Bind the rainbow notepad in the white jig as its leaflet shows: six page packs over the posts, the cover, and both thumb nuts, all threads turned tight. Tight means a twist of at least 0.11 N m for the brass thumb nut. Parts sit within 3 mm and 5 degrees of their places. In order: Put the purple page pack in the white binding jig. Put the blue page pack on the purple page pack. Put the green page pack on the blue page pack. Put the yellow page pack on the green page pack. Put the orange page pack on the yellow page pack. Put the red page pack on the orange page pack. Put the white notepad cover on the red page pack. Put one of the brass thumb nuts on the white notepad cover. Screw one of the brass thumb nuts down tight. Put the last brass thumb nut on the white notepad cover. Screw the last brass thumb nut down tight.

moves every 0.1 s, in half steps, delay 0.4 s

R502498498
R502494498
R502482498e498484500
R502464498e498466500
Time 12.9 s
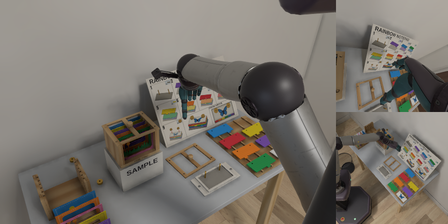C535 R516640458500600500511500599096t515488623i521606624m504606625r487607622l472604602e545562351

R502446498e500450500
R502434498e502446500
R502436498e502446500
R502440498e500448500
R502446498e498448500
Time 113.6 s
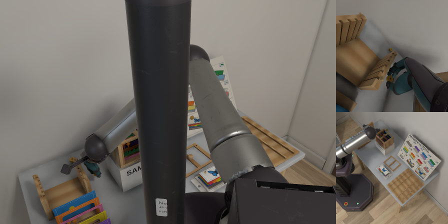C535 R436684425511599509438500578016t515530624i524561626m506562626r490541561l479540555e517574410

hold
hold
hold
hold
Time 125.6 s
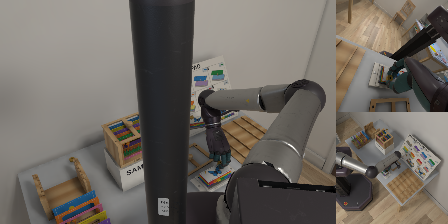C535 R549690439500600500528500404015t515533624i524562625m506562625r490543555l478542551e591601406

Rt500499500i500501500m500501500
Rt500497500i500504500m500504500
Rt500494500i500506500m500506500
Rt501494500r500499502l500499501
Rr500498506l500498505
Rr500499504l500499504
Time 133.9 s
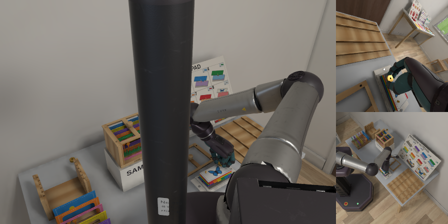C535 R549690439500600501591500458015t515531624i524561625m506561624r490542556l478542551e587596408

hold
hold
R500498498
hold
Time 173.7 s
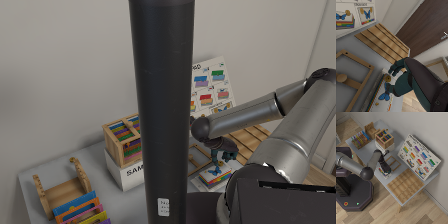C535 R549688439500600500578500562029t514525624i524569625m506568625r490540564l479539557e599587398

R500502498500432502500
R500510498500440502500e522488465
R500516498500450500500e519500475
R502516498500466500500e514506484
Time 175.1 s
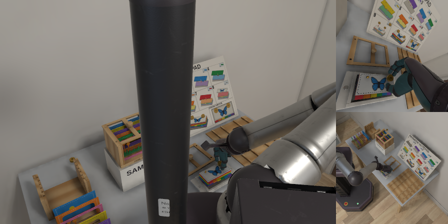C535 R549691439500600500490500599029t515525624i524569625m506569625r490540566l479539559e610577381

hold
R500500500t500504500i500495500m500496500
R498500502t500509500i500490500
Ri499496500m500496500
R500500500500504500500t500503500i499495500m500496500
R500502498500516500500t500497500i499500500m500496500
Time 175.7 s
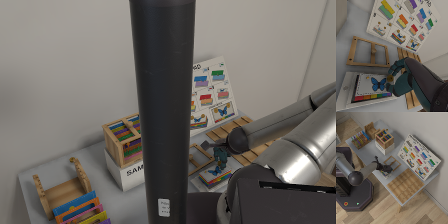C535 R549691439500600500490500599029t515525624i524569625m506568625r490540566l479539559e610577381

R500504498500532500500t500499500m500498500
R500504498500542500500t501507498i500498499m500499499
R498504498500546500500t502513497i500495498m500497498r500500497l500500497
R498504498502548500500t504517495i499492497m500495497l501500497e493536527
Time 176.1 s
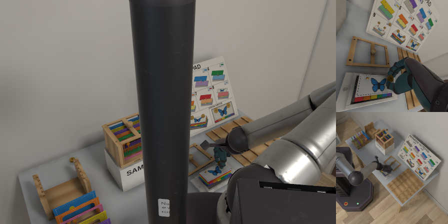C535 R549691439500600500492500600017t515530624i524562626m506563625r490540566l479539559e609578382

R498504498502548500500i499493498r500500497
R500504498502548500500m500495498r500500497l501501498
R500502498500548500500t507514496m500494498l500500498
R500502498500550500500r500500497l500500498e480530533
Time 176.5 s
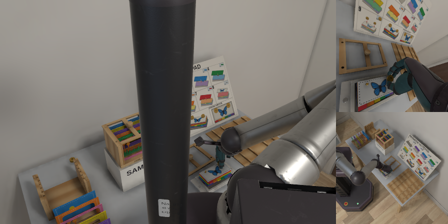C535 R549691439500600500518500598014t512532623i524561625m506562624r490540564l479539557e608581386

R500502500500550500500r500500497l500500498
R500502498500550500500
R500502498500548498500t510514497r499501497l500501498e478532531
R500502498500550498500
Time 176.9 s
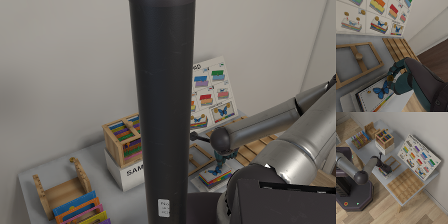C535 R549691439500600500545500590013t511533623i524560625m506562624r491540561l479540555e605586391

R502502498500550498500t512514496i498494498l500501498
R502502498500550500500
R500504498500550500500t514514495i497493497r500502499l500501499
R500504498500550500500e481532523
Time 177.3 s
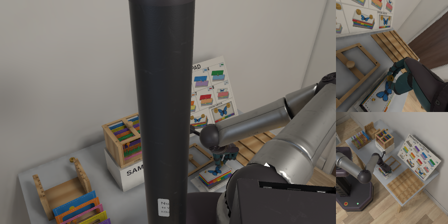C535 R549691439500600500568500573013t509534623i525560625m506563625r490541557l479541552e602591395

R500504498500550500500
R500502500500548500500
R500502498500548498500
R502502498500550498500e484532516
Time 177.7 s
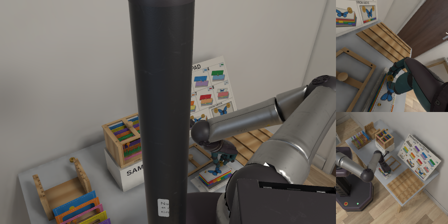C535 R549691439500600500586500551014t511533623i524561625m506562624r490542556l478542551e598595400

R502502498500548500500
R502502498500534500500
hold
hold
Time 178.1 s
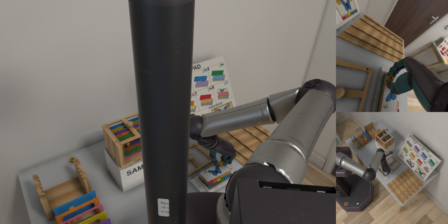C535 R549691439500600500596500529014t515533623i523561625m506562625r490543556l478542551e596598402

hold
Rt506511497i499494498m499495498
Rt502504499i500498499m500498499
Rt500499500i500501500m500501500
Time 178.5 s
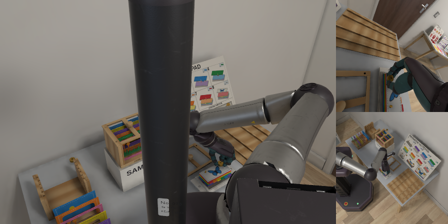C535 R549691439500600500599500511014t515533623i523561625m506562625r490543556l478542551e595602403

Rt500497500i500503500m500503500
Rt501495500i500505500m500505500
Rt501496500m500504500
R500502498
Rt501497500
R500500498
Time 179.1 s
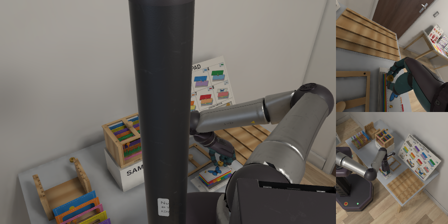C535 R549691439500600500599500511019t515530623i524564625m506565624r490543556l478542551e595602403

R500490498t501497501
R500476498t500498501i500499500
R496454499i500500501r500499502l500499501e490450501
R492432497500498500500i500501501m500501501l500498504e486432500
R478406499500488500500t499499500i500502500r500498506l501497504
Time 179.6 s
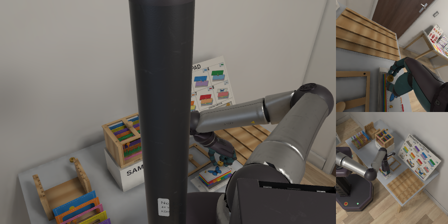C535 R549691439500600500599500510025t516527623i524567624m506567624r490543556l478542551e594602403

R466390498500474500500r500499504l501499505e482400488
R449382499500460500500i500501500e472388486
R436384500500450500500r500500502l500500503
R421390500500442500500r500500502
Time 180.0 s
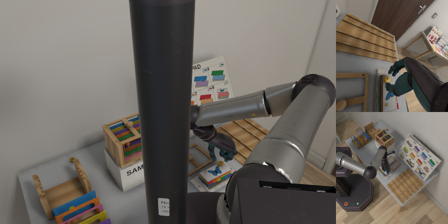C535 R548683439500600500599500511027t516526624i524567625m506568625r490542558l478540553e594595403

R413398501500436500500r500500502l500500502
R405406500500430500500r500500502
R397414499500426500500r500500502e477460491
R391422502500424500500e475472497
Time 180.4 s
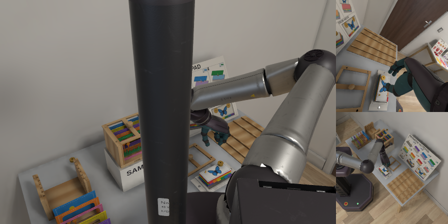C535 R539664440500600500594500534029t515525624i524569625m506569625r490541563l478539558e590578401

R385432503500424500500e474480503
R379442504500422500500e471490512
R375454504500424500500
R372464505500426502500
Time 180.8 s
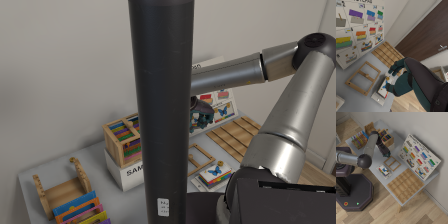C535 R520646440500600500568500573029t515525624i524568625m506569625r490541565l478539559e584566399

R370472507500428502500
R370476507500432502500e450520535
R368480507500438502500e442526538
R368486507500446502500e431530541
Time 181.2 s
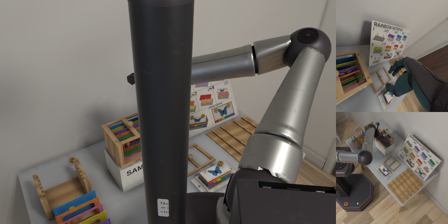C535 R498637441501600500529500596029t515525624i524568625m506569625r490541565l478539559e578564402

R368494507500454502500e420528539
R368500509500468502500e404528537
R368506509e387526533
R368514511500494502500e376528526
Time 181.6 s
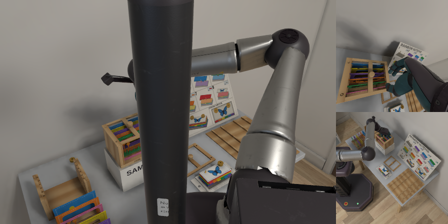C535 R478634442501600500494500600029t515525624i524568625m506569625r490541565l478539559e571567406

R370520511e372534521
R372528511
R374534510
R379546512
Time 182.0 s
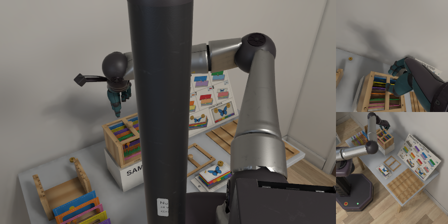C535 R452635445500600499476501597029t515525624i524568625m506569625r490541565l478539559e549572413

R384560511
R399580511
R411594512e401574487
R429608513e418580487
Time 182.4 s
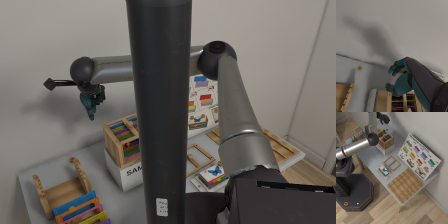C535 R430640447500600499476501597029t515525624i524568625m506569625r490541565l478539559e527579415

R445620511e430586487
R459626511
R467628510
R473618510
